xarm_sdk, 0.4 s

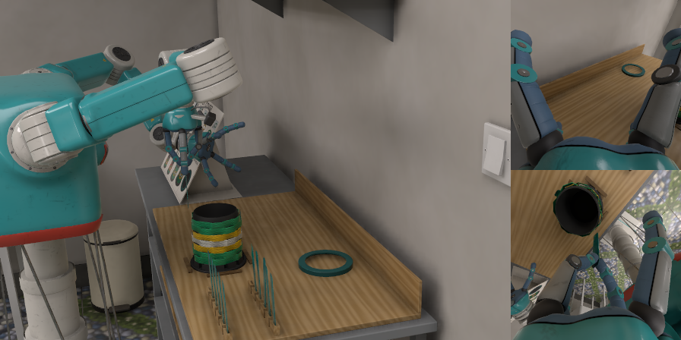R 323 -106 1082, 0 1 -100, -97 25 0, 0, tips 0 -4 123, 79 0 120, 0 6 123, -79 0 120. L 511 141 1012, 70 -70 -14, -43 -57 70, 126, tips 0 94 109, 92 0 111, 0 -94 110, -95 0 109. Base. Camera -1 -1533 1492, 31 91 -29, 94 -34 -4
right.set_servo_cartesian([323.1, -106.5, 1082.0, -179.9, 0.5, -104.3])
right.set_gripper_position(0)
right.move_thumb(0.0, -4.5, 123.0)
right.move_index(79.3, 0.0, 119.9)
right.move_middle(0.0, 6.1, 122.9)
right.move_ring(-79.0, 0.0, 120.3)
left.set_servo_cartesian([510.6, 141.2, 1012.0, 101.6, -44.7, 36.5])
left.set_gripper_position(850)
left.move_thumb(0.0, 93.8, 108.7)
left.move_index(92.1, 0.0, 110.5)
left.move_middle(0.0, -93.7, 109.5)
left.move_ring(-94.6, 0.0, 109.0)
base.move(0.0, 0.0, 0.0)

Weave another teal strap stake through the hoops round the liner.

right.set_servo_cartesian([328.2, -110.3, 1058.7, -179.8, 0.6, -104.7])
right.set_gripper_position(1)
right.move_thumb(0.0, 0.7, 120.0)
right.move_index(79.6, 0.0, 120.0)
right.move_middle(0.0, -2.1, 118.3)
right.move_ring(-78.9, 0.0, 120.3)
left.set_servo_cartesian([510.5, 141.1, 1011.8, 101.7, -44.7, 36.5])
left.move_thumb(0.0, 93.3, 108.8)
left.move_index(93.8, 0.0, 109.2)
left.move_middle(0.0, -94.0, 109.2)
left.move_ring(-94.0, 0.0, 109.0)
